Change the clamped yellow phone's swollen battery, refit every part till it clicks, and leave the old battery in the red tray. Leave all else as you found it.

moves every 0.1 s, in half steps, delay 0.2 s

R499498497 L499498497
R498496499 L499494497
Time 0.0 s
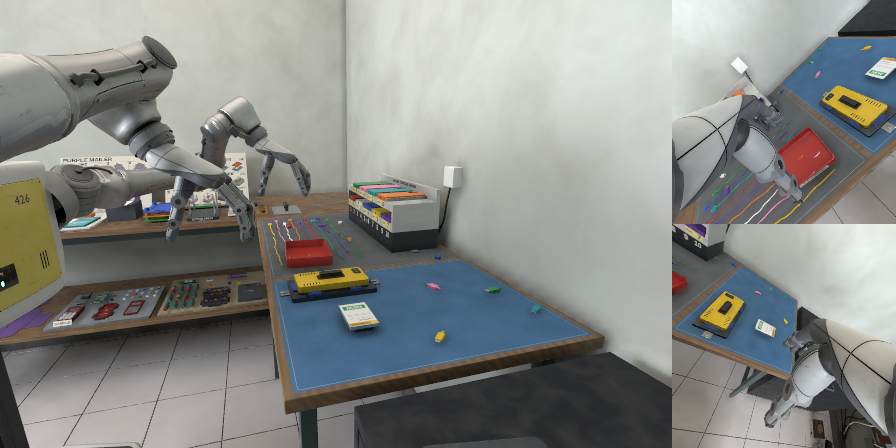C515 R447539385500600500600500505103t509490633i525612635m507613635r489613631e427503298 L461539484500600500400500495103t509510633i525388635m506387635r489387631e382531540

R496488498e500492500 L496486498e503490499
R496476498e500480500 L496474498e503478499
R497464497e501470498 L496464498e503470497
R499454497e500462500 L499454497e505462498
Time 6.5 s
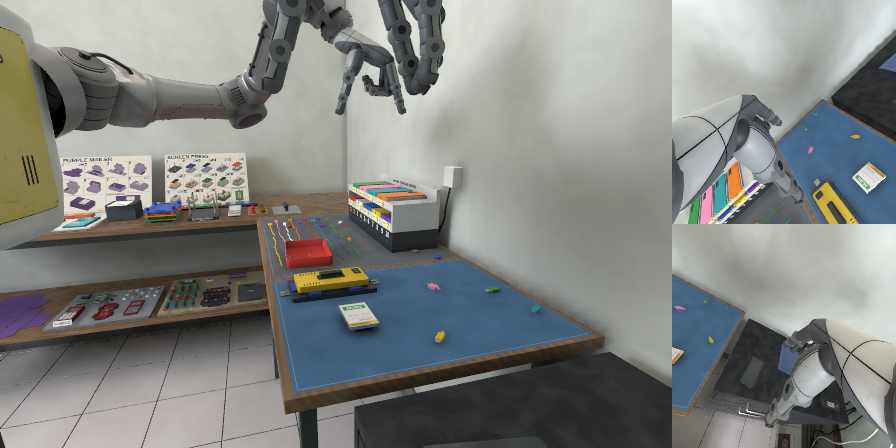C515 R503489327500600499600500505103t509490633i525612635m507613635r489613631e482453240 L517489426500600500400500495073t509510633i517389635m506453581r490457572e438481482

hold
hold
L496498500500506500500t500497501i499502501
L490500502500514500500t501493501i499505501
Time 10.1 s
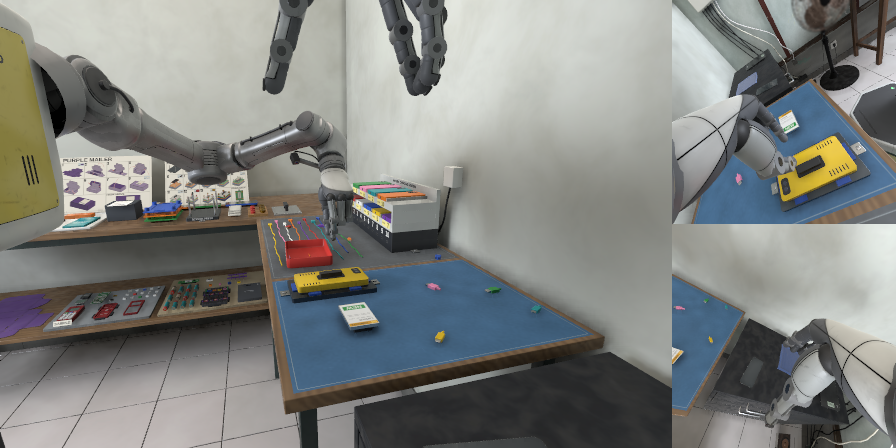C515 R503490327500600500600500505103t509490633i525612635m507613635r489613631e482453240 L495556441494600495471503596015t515472634i516428635m507453581r490457571e409519485

hold
L497496497
L495494496
hold
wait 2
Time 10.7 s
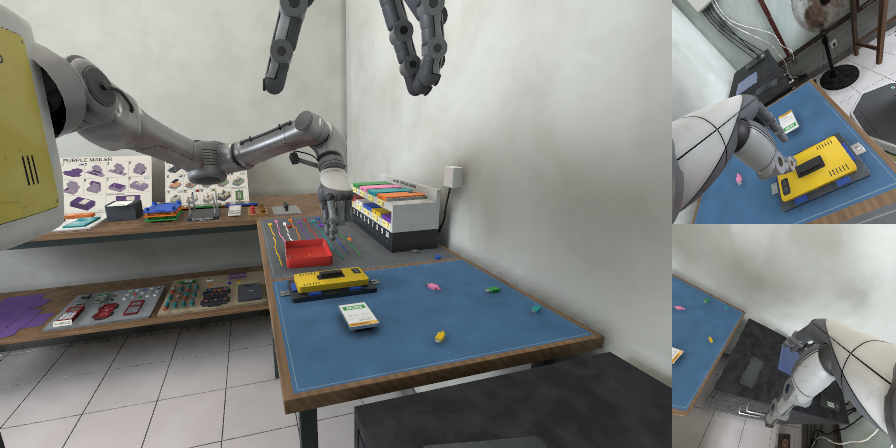C515 R503490327500600500600500505103t509490633i525612635m507613635r489613631e482453240 L495556440494600495471503596015t515472634i516428635m507453581r490457571e409519485

L499516497
L496536498
L496560498
L496572498
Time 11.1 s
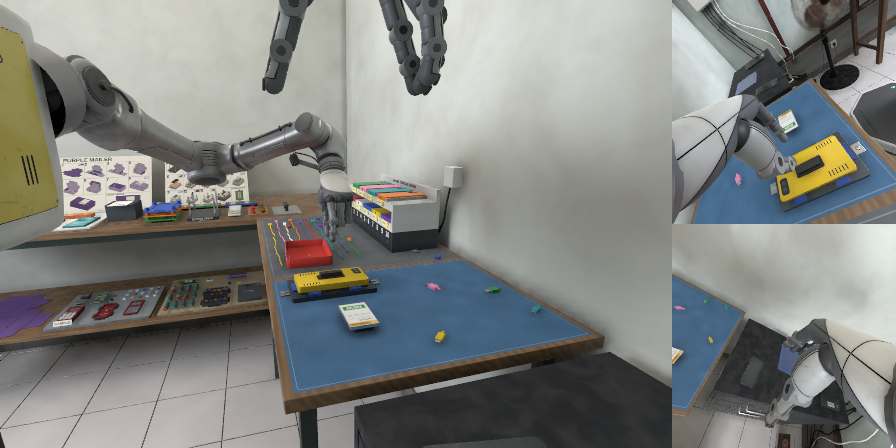C515 R503489327500600500600500505103t509490633i525612635m507613635r489613631e482453240 L495558440494600495471503596015t515472634i516428635m507453581r490457571e409520485

L494574498
L494564498
L496550498
L498532499
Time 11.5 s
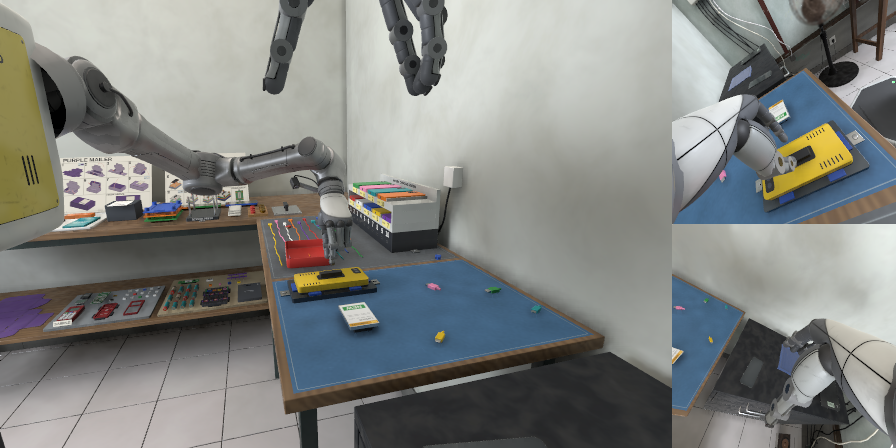C515 R503489327500600500600500505103t509490633i525612635m507613635r489613631e482453240 L494573440494600495471503596015t515472634i516428635m507453581r490457571e407526483

L499516497
hold
hold
hold
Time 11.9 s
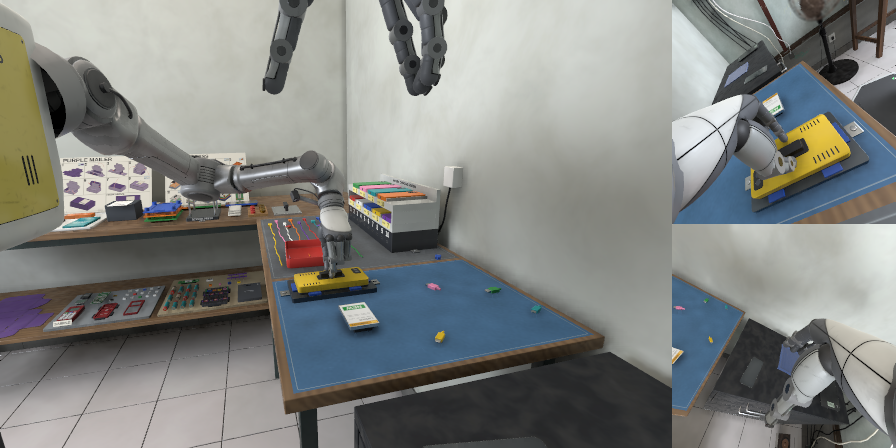C515 R503489327500600500600500505103t509490633i525612635m507613635r489613631e482453240 L494579440494600495471503596015t515472634i516428635m507453581r490457571e407530481

L498498499t501497500i500503500
Lt501495500i500505500
Li500505500
Lt500496500i500505500
Lt500497500i500505500
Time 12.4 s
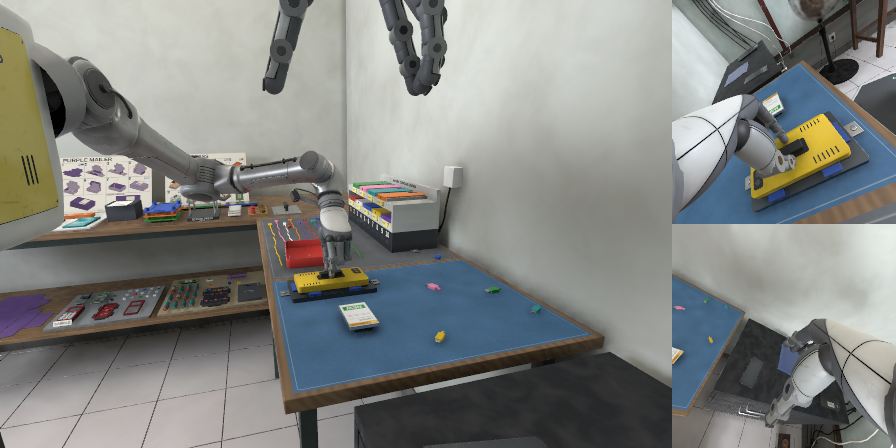C515 R503489327500600500600500505103t509490633i525612635m507613635r489613631e482453240 L494579440494600495471503596010t515468634i517431636m507453581r490457571e407530481

Lt501497500i501505500
Lt500501500i501506500
Lt500494498i501508497m500500499
Lt502478492i504522490m500500497r500500497
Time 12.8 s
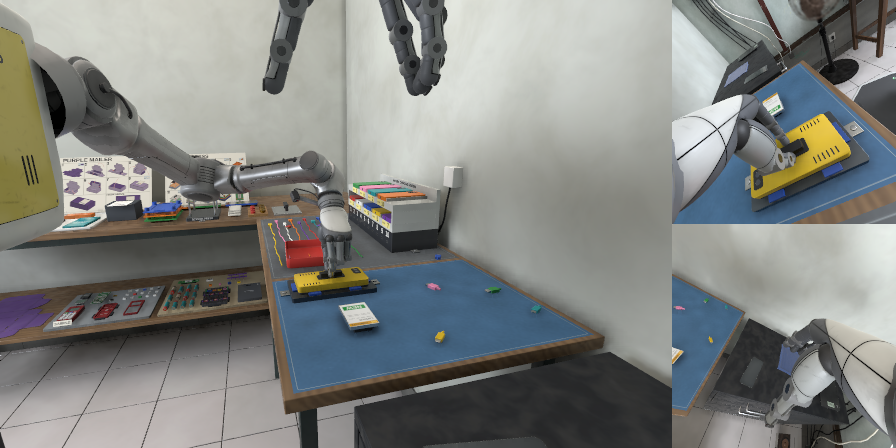C515 R503489327500600500600500505103t509490633i525612635m507613635r489613631e482453240 L494579440494600495471503596005t516466634i517436636m507453581r490457571e407530481

Lt504464484i507534481m500500496
Lt505461481i508537479r500500497
Lt505462481i507537478m500500497r500500497
Lt505462481m500500497r500500497
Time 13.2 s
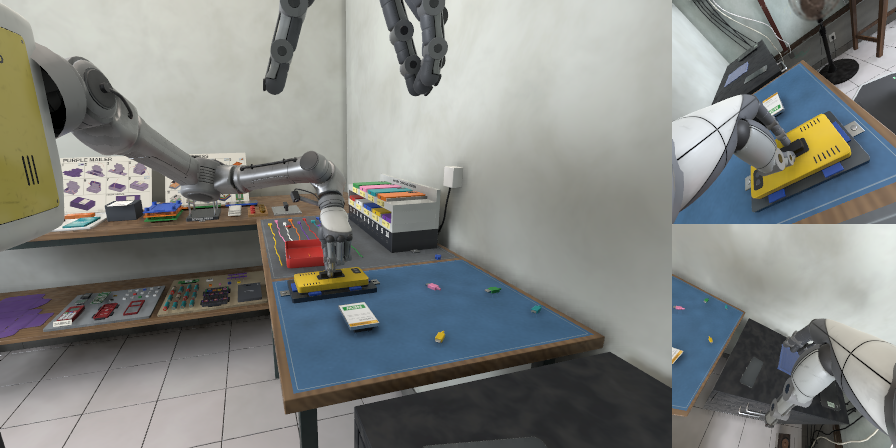C515 R503490327500600500600500505103t509490633i525612635m507613635r489613631e482453240 L494579440494600495470503595002t516464633i518438635m507452577r490457569e407530481

Lt505462481m500500497r500500497
Lt505463481m500500497r500500497
Lt505463481m500500497r500499497
L496496498t505463481m500500497r500499497
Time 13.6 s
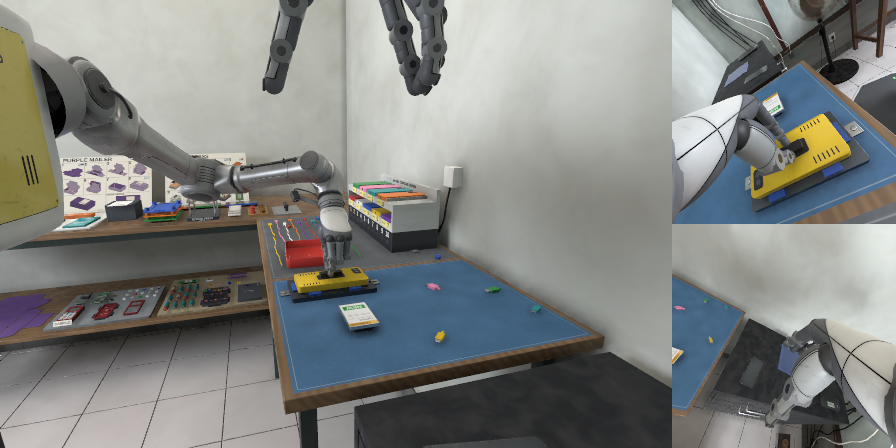C515 R503489327500600500600500505103t509490633i525612635m507613635r489613631e482453240 L494579440494600495471503596002t516463633i517438635m507452574r490457565e407530481

L496492498t505463481m500500497
L498490499t505463481m500500497r500499498
L498488499t505463482m500500497
L496492498t504468484i507533480m500499498r499499499
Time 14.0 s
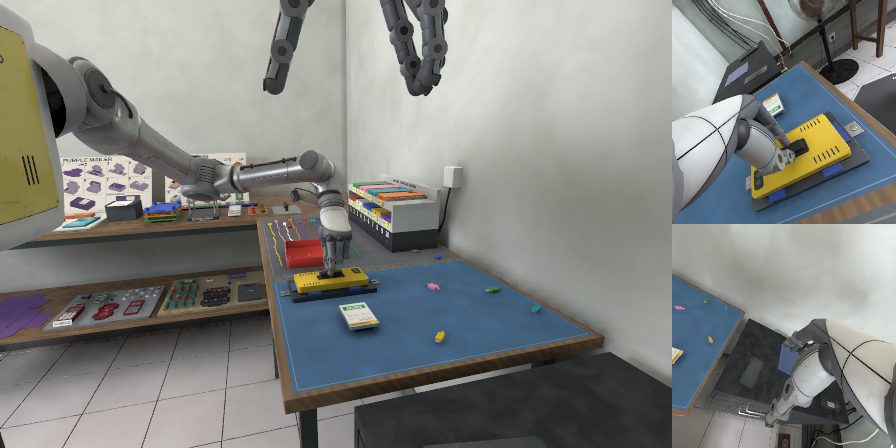C515 R503490327500600500600500505103t509490633i525612635m507613635r489613631e482453240 L494578440495600495471503596000t517458631i518443634m507452570r490456562e407530481

L496488498t504468483i507534480r499498499
L496486498t503468483
L497484497t503468483i507534479
L497482497t503469483
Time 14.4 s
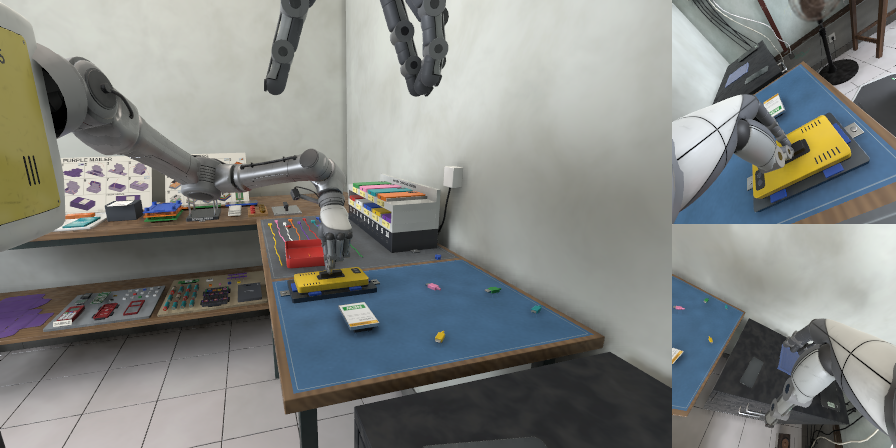C515 R503490327500600499600500505103t509490633i525612635m507613635r489613631e482453240 L494578441494600495471503596000t518457632i518443634m507451568r489454560e407529481

L499488497t504468483
L501488498t504468483
L498484499t504468483
L496478498t504468483
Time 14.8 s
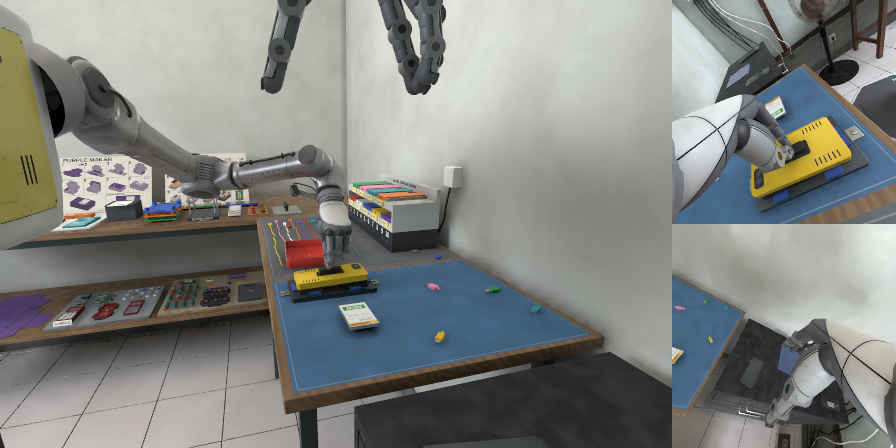C515 R503489327500600500600500505103t509490633i525612635m507613635r489613631e482453240 L494575440494600495470503595000t518457632i518443634m507451568r489453560e407528482

L496474498t504468483
L499472497t504468483
L499474497t504468483
L499482497t504468483
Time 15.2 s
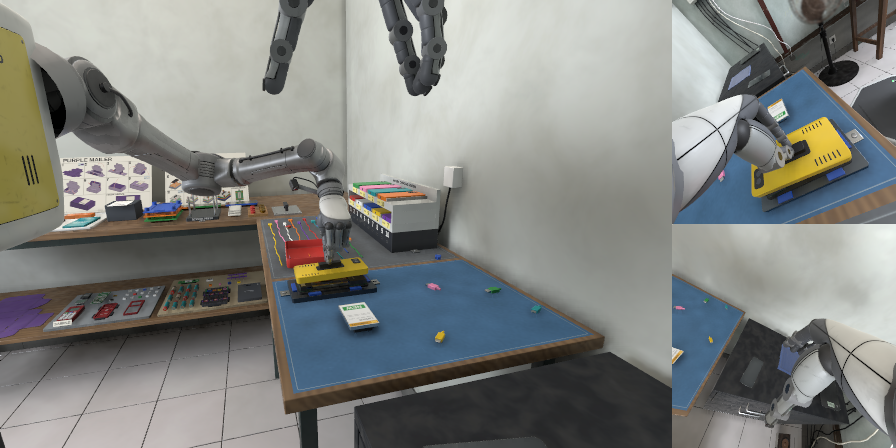C515 R503489327500600500600500505103t509490633i525612635m507613635r489613631e482453240 L494571441495600495471503596000t517457632i518443634m507451568r489453560e407527483

Lt504468483
Lt504468483
Lt504468483
L498496495t504468483
L503488482t504468483
L511482463t504468483
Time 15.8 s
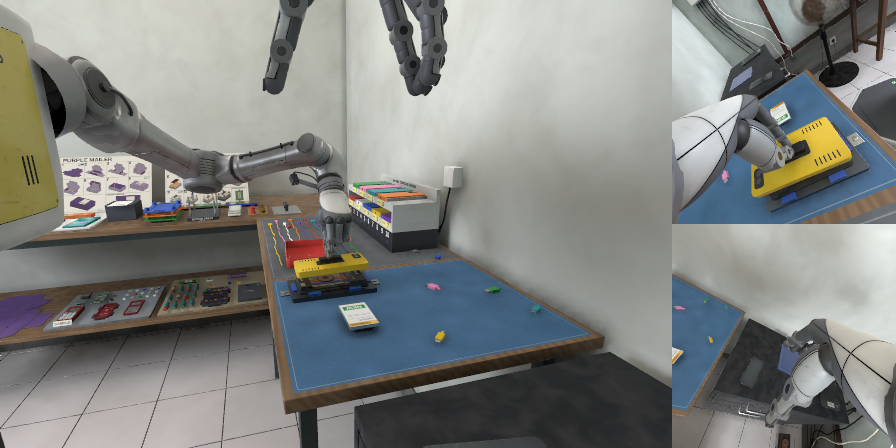C515 R503490327500600500600500505103t509490633i525612635m507613635r489613631e482453240 L494568440494600495471503596000t517457632i518443634m507451568r489453560e407525483

L520484437499500502500t504468483
L525490413499498502500t504468483
L529496399t504468483
L530498398500498500500t504468483
